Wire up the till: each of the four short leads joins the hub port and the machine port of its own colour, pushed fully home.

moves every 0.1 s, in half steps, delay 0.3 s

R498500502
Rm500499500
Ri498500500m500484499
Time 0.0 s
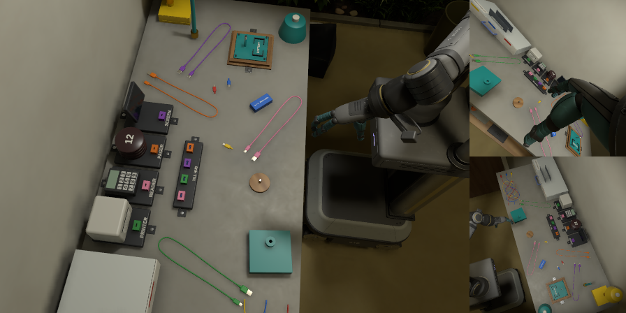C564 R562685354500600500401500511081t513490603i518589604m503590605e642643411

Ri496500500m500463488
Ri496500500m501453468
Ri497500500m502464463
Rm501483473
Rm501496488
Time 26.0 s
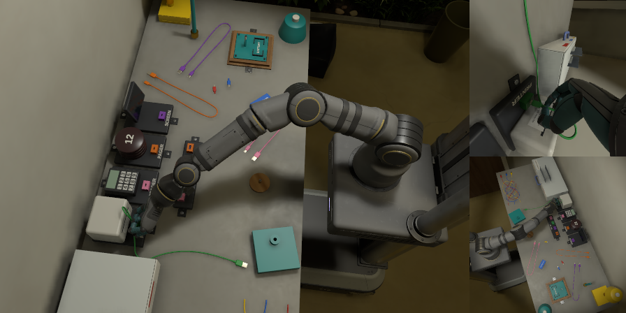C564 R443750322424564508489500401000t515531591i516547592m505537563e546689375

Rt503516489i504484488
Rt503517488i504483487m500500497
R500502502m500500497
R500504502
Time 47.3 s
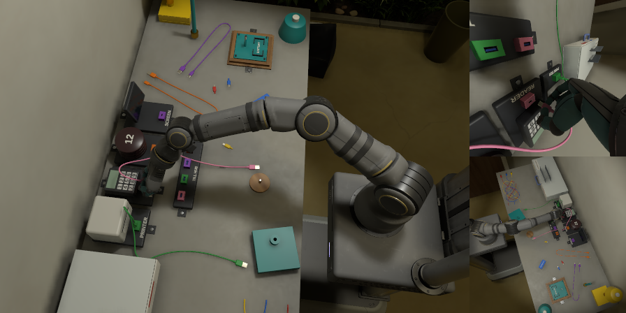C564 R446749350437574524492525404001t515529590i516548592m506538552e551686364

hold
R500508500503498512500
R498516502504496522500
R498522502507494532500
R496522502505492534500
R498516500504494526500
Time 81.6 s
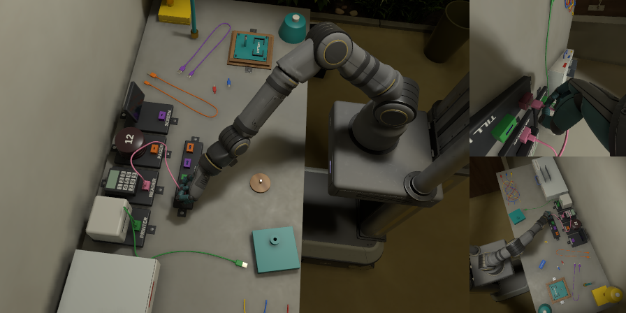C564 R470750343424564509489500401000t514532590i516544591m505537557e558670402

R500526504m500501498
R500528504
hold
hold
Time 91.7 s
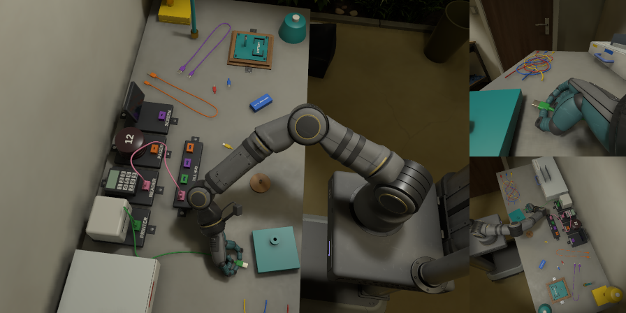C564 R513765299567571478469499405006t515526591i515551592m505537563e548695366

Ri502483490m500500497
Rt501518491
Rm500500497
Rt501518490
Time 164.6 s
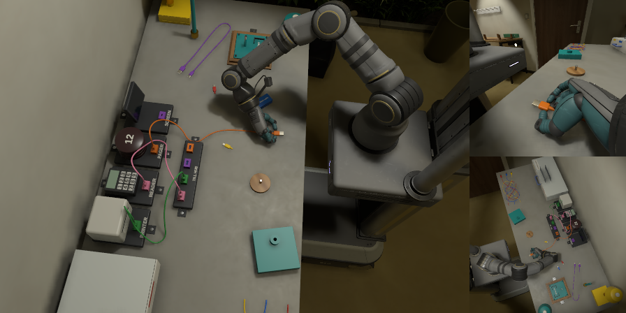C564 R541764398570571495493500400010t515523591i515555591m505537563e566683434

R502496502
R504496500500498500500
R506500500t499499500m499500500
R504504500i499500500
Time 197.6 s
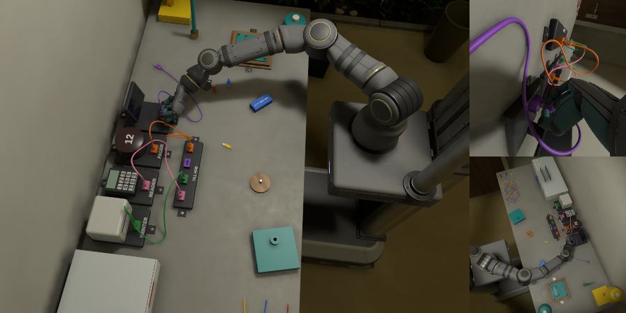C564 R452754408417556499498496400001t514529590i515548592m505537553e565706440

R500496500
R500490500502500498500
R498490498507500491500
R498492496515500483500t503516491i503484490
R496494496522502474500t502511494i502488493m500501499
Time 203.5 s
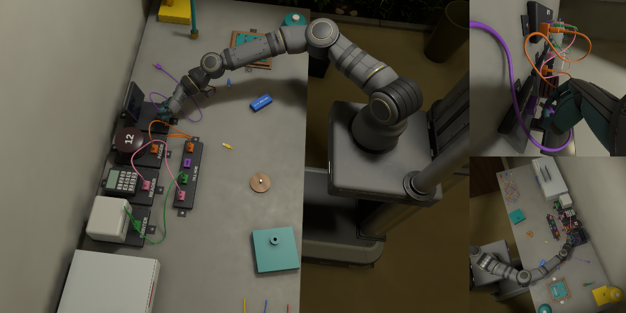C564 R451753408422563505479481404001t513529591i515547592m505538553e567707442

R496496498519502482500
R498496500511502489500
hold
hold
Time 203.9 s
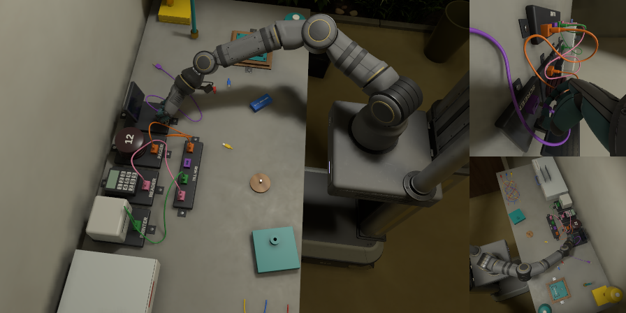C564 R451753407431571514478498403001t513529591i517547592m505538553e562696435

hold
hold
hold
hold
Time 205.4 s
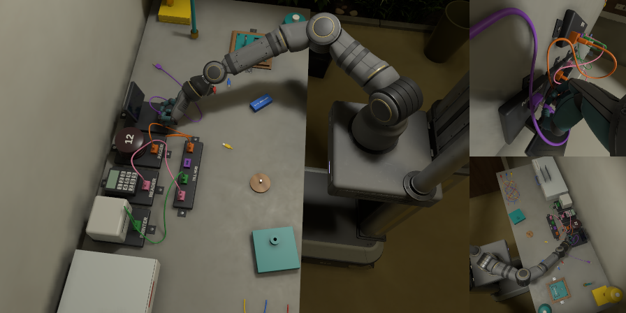C564 R451754407413546517488514402001t513530591i516547592m505538553e566701441

R502502498498500502500t503513494i502488493m500499500
R502502498494500495500t503514492i501486491
R502502500479502488500t504516491i503485490
R502502504464502483500t504515492i503487492
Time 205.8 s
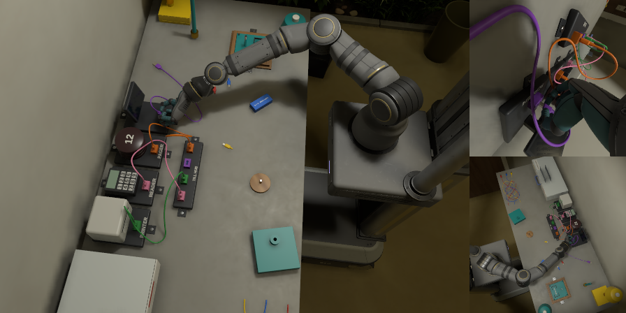C564 R451754407411542517487514402001t513530591i517547592m505538552e567703442

R505502508450500482500t504516490i503485490
R505502510447498484500t505518489i504484489
R505502508457498490500t505519488i504482487
hold
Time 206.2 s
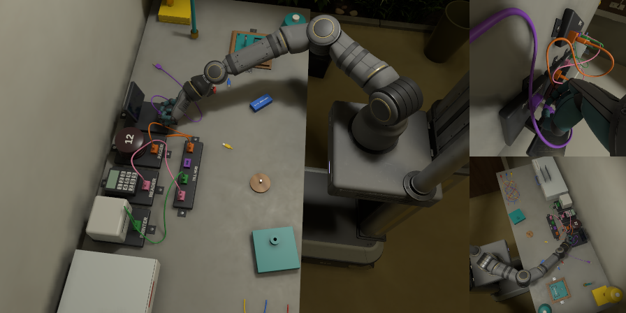C564 R451754407413547514487506401000t513529591i515547592m505538552e567704442

Rt505519488
hold
hold
hold
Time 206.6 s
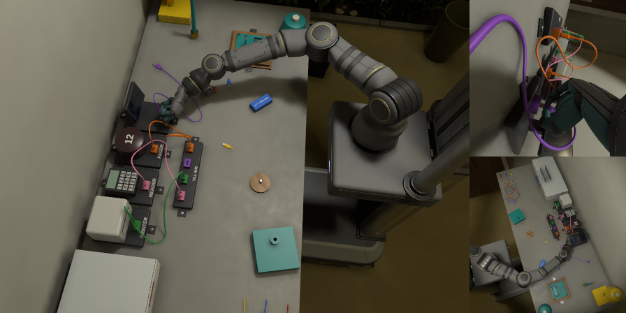C564 R452754408416555502487484402000t512530590i515547592m505538552e568711443

hold
hold
R504490500
R504482500
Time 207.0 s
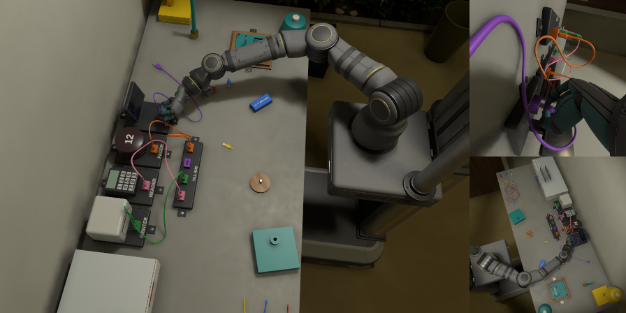C564 R452754408416555501487482402000t512530590i515547592m505538552e568712443

R504480500
Rt504518489i503483488
Rt504514493i503487492m500501500
Rt503510495i502490495
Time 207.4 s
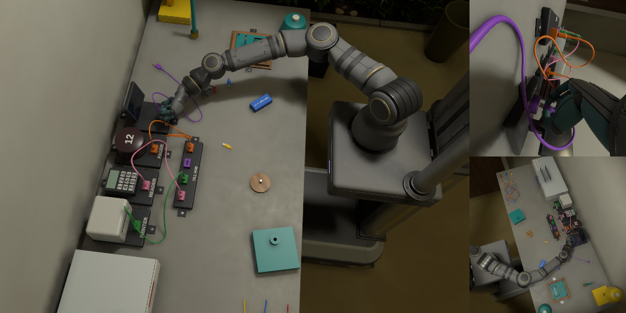C564 R452753408416555501488482402000t513530591i516547592m505538552e568711443

hold
hold
hold
R504480500500502496500
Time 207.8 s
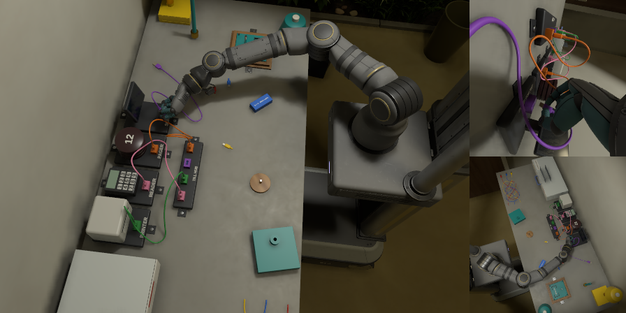C564 R452752408417555501488482402001t513530591i516547592m505538552e569710443

R508462499499506492500
R520446496498514478500
R532444493495522462500
R551448490494530448500t503511494i498490493
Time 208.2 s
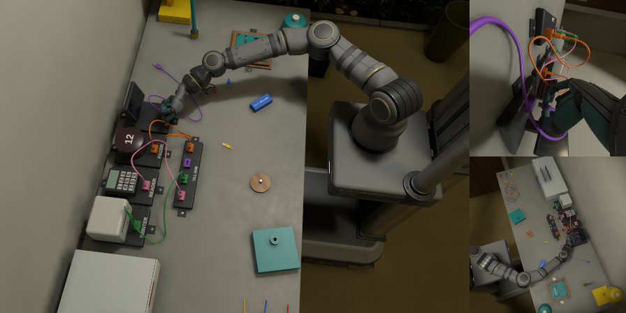C564 R452751408417555501487482402000t513530591i520547593m505538552e569710443

R567458488491536439500t503513493i498488492
R585470489489540435500t503515492i500486491
R599484490484542433500t504517490i504485489e530356425
R612500491480542431500t504518489i504483488
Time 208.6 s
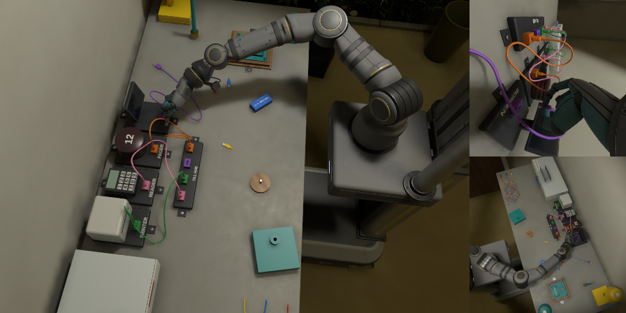C564 R457744407427568507476483404001t513530591i518547593m505538552e570694442

R620514490476540432500t504520488i504482487
R622530490470538432500
R622542490467538435500
R614556493461538437500
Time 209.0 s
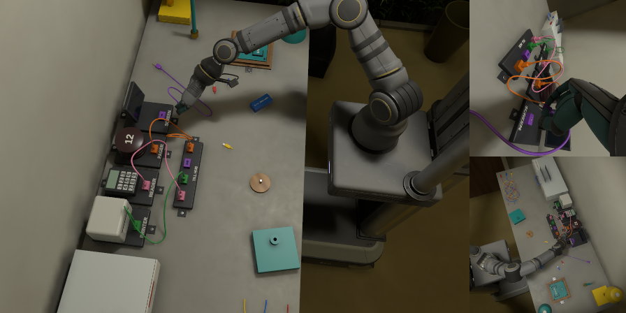C564 R472741405457589513452489413001t513530591i515547592m505538552e574671432

R604566493457536441500
R586572495454536448500
R568572496454534456500t504516491i503485491
R548570498461528465500t504512494i502489494
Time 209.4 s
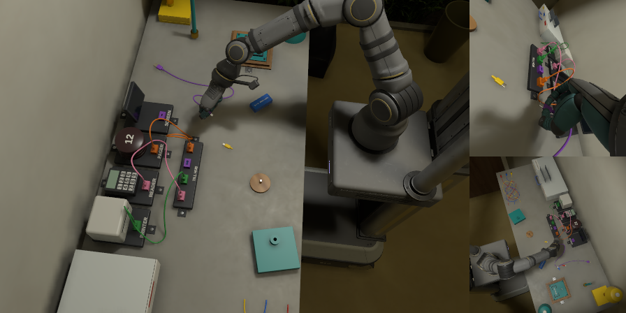C564 R492747403492600502432496426000t512530591i516547592m505538552e579662427

R532566499470522474500t503510495i501491495
R518548501481512484500
hold
hold
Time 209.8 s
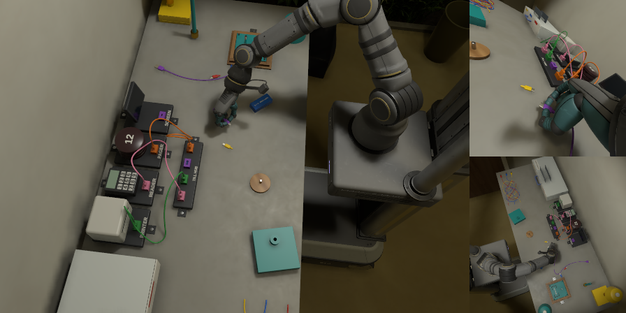C564 R504758402515596478419499441001t512529591i516547592m505538552e579667433

hold
hold
hold
hold
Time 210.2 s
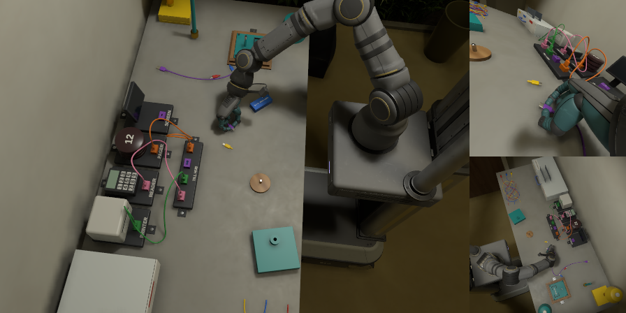C564 R507764401521593469416500445001t513529591i515547592m505538552e577671436

R498498502t501505498i501495498
R498496502t499500500i500499500
Rt500499500i500501500
R500496502498500500500t501498500i500501499
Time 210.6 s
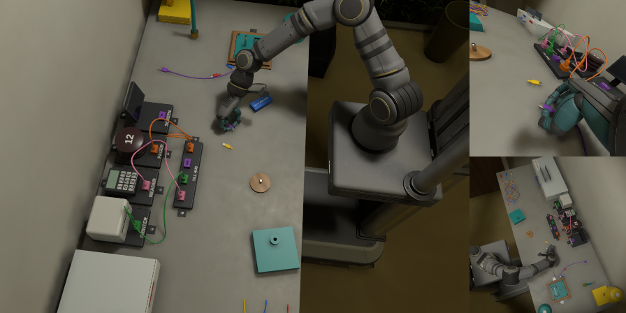C564 R507764401521593469416500445001t513529591i515547592m505538552e577672436

R498486504492500495500t501498500i500502499
R495474506485500491500t501497499i500503499
R489462515477500484500t500497500i500503500
R484458523468500481500t500499500i499503500m500499502
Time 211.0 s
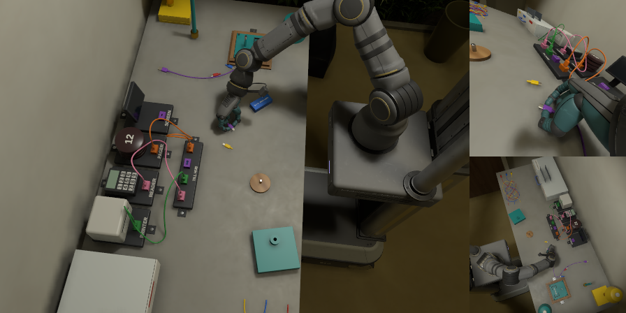C564 R507764402521593469416500445004t512527591i515549593m505538552e577671436

R481464532466500477500t501501500m500498506
R479474534464500477500i500501500m500498506
R482490530466500477500m500499506
R486502523470500480500t501501500m500500505
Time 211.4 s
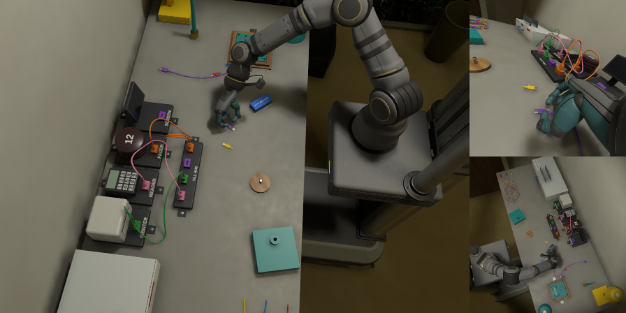C564 R506760403525589462416500445008t513525591i515552592m505538552e576673437

R491506515479500486500t501500500
hold
hold
Rm500500501
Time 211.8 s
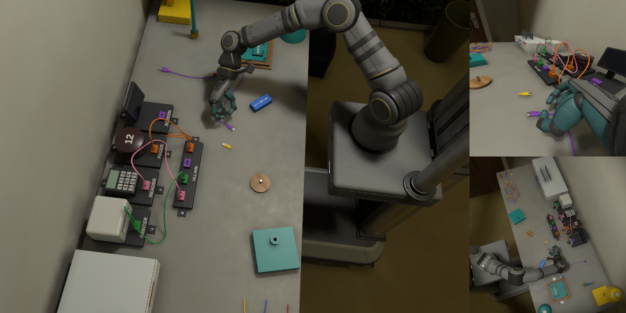C564 R503756407536575445416500445006t514526591i515553592m505536560e572682439

hold
hold
hold
hold
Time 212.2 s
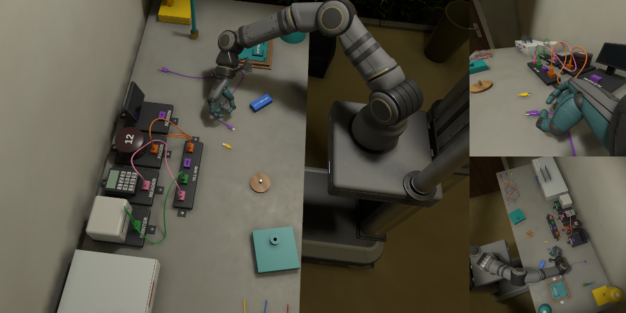C564 R502756408539571441416500445006t514526591i515553592m505536562e571685440

hold
R505504490500490500500
R510510479500480500500
R514514473500470500500
R514516473500464500500
R512516475500462500500
R510516479500462500500
R510518481500464500500
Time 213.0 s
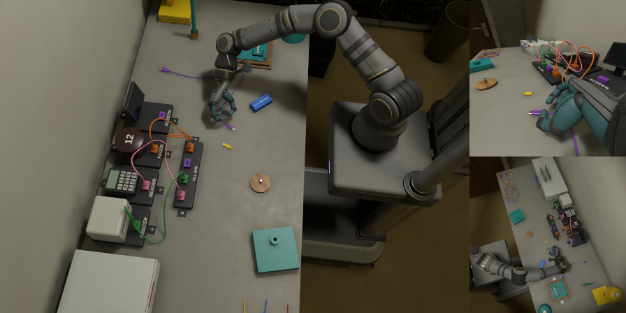C564 R504758406543571444421500439006t514526591i515553592m505536562e569686439

R509522485500470500500
R505524490500480500500
R503524494
R502520498
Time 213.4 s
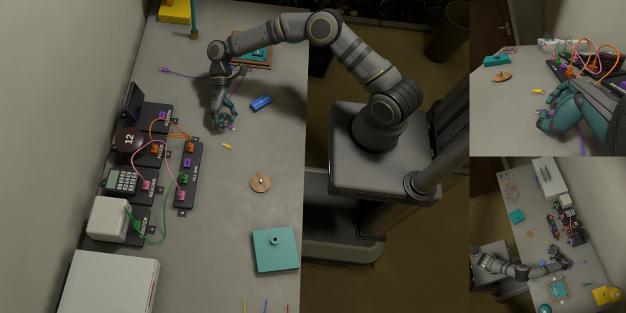C564 R506760403553571454435500424006t514526591i515553592m505536562e564691436

R502516500500498500500
R500510500
hold
hold
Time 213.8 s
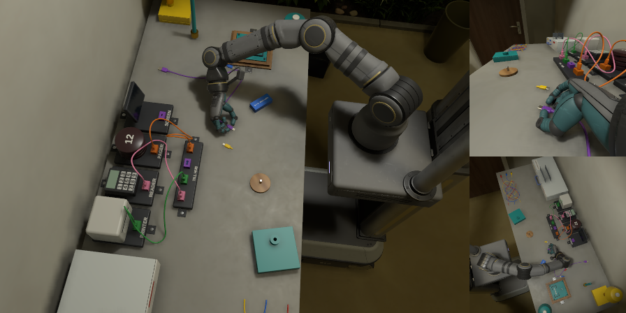C564 R507763402557571459441500419006t514526591i515553592m505536562e561695434

hold
hold
Ri499500500m500501501
hold
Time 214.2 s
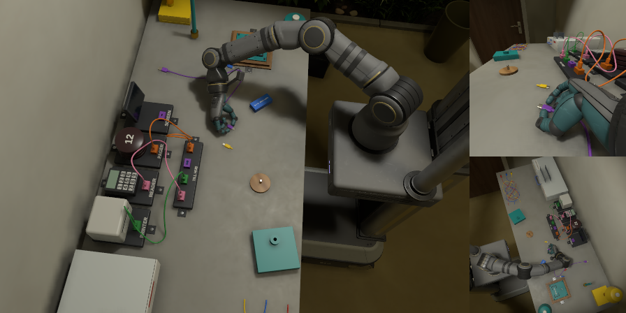C564 R507764402557571459442500419006t515526591i515553592m505536562e561695434

Rm499501502
hold
hold
Rt500504500i501495500m500500501
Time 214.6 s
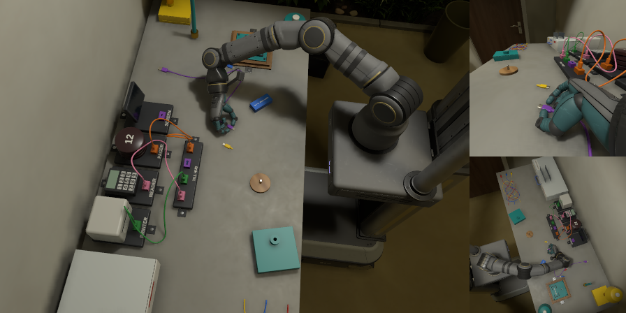C564 R507764401557571459442500418006t515526591i515553592m506537562e561695434

hold
Rt500502500
Rt499498500i500495500
Rt499503498i500497498
Rt501510494i502491494m500500498
Rt502518490i503486490m500500497
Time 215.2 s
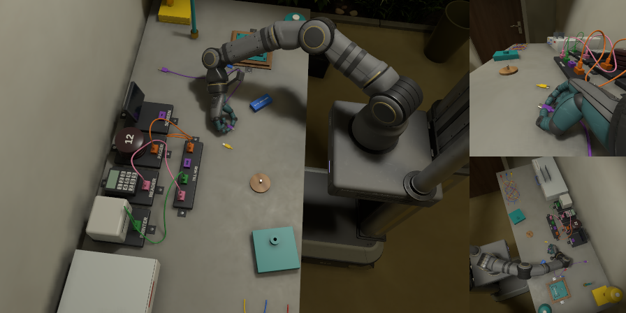C564 R507764401557571459442500418003t515528591i516549592m505537562e561695434

Rt502518490i503485490
Rt501519490i502484490m500500497
Ri503484489
Rm500500497
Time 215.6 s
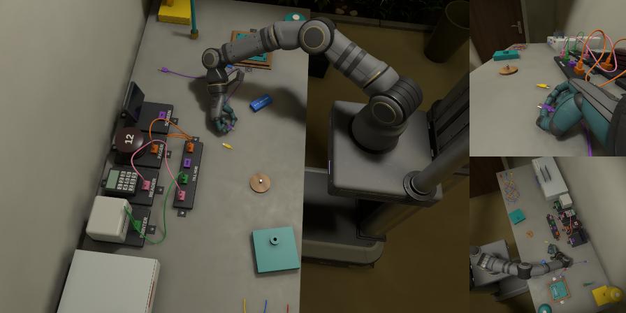C564 R506765401557571459442500418002t516528590i517547591m505537560e561696434

Rt502518489
Rm500500498
hold
Rm500500498
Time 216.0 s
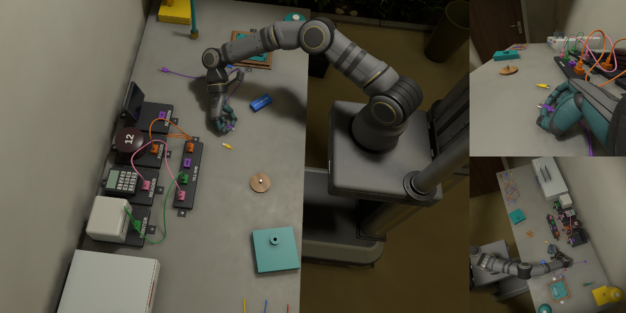C564 R507765401557571459442500418001t515529590i516548591m505537557e561696434

R500490502
R500466502
R496428500502498504500m500501499
R490388501507494511500t501514492i503487492m500501499
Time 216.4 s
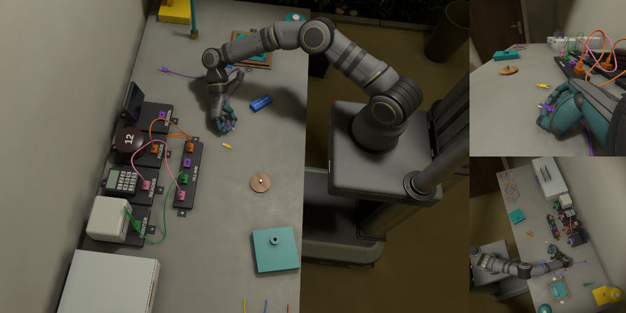C564 R507765401557571459442500418001t516529590i516548591m505537554e561696434

R484360499516488521500t500510495i502490495m500501498
R474346500523480532500t500509495i502491495
R462344499527474540500t500511494i502489494
R448348500532470548500t501513493i502488492m500500501
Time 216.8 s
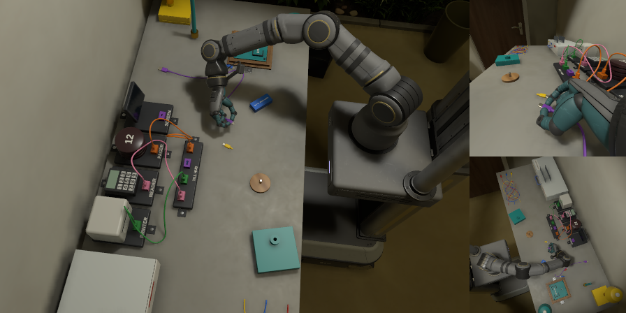C564 R506754402556574461443500418002t516529590i515548592m505538553e562690433

R434362499534466553500t501512494m500500501
R422382502535464557500t501508496i500492495
R412408503535464559500
R406434506535464559500
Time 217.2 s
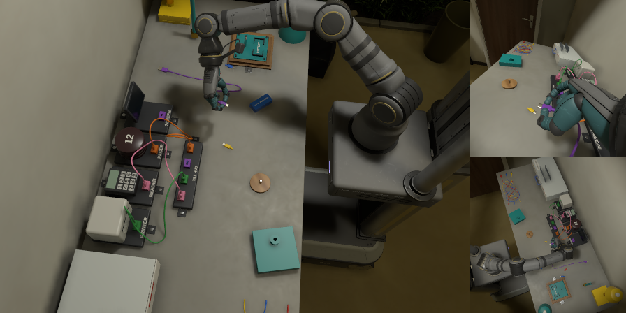C564 R499731403542589480455502411002t515529590i516548592m505538552e565676428

R402462506535464559500t502510495i502490494
R398490508535464561500t502512494i502488493
R398520508533466563500t502514492i502487491
R399546510531466566500t502516491i502485490
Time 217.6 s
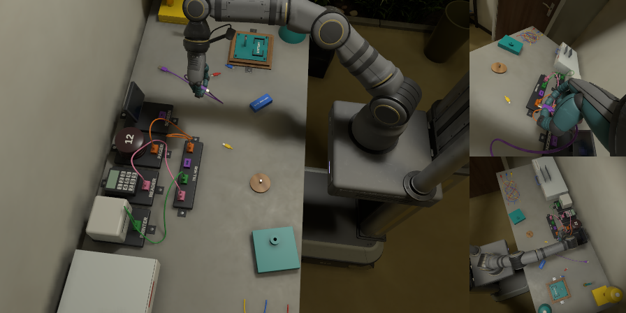C564 R485717404514599503471507404002t515529590i516548592m505538553e561674420

R404574510530468568500t502517490i502484488
R413602511526470568500t503518489i503483487
R425618510522474566500i503483488
R442624507515476561500
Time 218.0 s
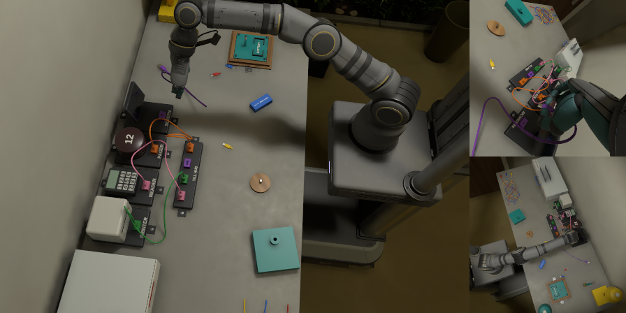C564 R468720406479596520485517403002t515529590i516548592m505538553e556678414

R458618505510482549500
R472604504
R484578503503496518500
R492548503
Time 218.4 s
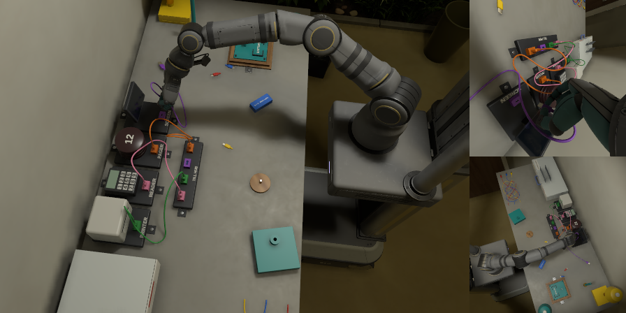C564 R455737407445580524493524403002t516529590i516548592m505538553e557680419

Rt501516492i503485491
R500510500500500500500t500511495i502489494m500500499
R500502500t500510496i502490495
hold
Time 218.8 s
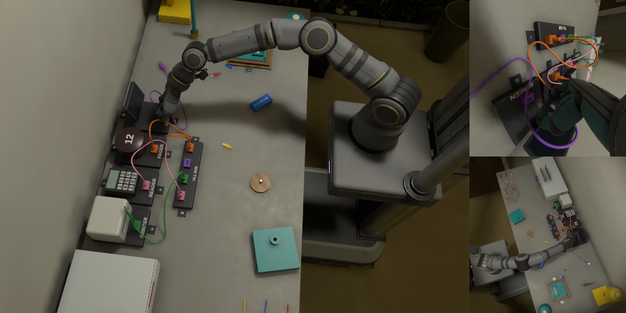C564 R452748407436573524493526404002t516529590i516548592m505538553e557685423

Rt501510495
hold
hold
hold
